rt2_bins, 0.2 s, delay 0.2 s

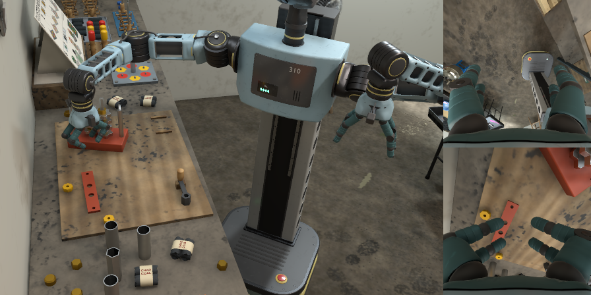R 453 -499 133, -1 1 -100, -92 38 1, 36, tips 19 -25 111, 19 27 113, -19 26 113, -19 -26 113. L 376 293 364, 0 0 -100, 0 -100 0, 112, tips 19 66 131, 19 -66 131, -19 -66 131, -19 66 131. Base. Camera 1447 324 1051, -75 -29 -59, -40 92 6

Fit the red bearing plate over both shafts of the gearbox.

0 150 142 107 128 127 102 169 128 128 128 128 128 128 128 128 128 128 128 128 128 128 128 128 128 128 0 128 128 128 128 128 128 128 128 128 128 128 128 128 128 128
